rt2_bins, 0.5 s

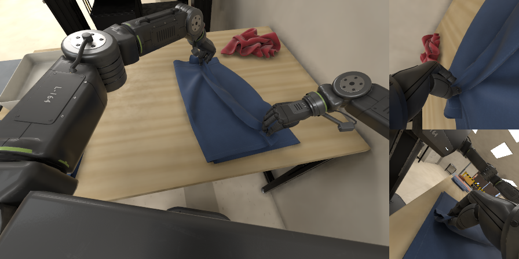R 396 -172 50, -12 35 -93, -30 88 37, 0, tips 9 30 105, 18 39 104, 3 42 107, -11 38 102, -23 40 92. L 700 56 42, 14 24 -96, -51 85 13, 0, tips 13 -32 105, 18 -45 106, 1 -43 105, -11 -38 102, -24 -73 92. Base. Head 8 58. Camera 123 8 461, 52 8 -85, 14 -99 0

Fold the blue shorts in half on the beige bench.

0 128 129 128 128 128 128 255 128 128 128 128 128 128 128 128 128 128 128 128 128 128 128 128 129 128 128 128 128 255 128 128 128 128 128 128 128 128 128 128 128 128 128 128 128 128 128 128 128 128
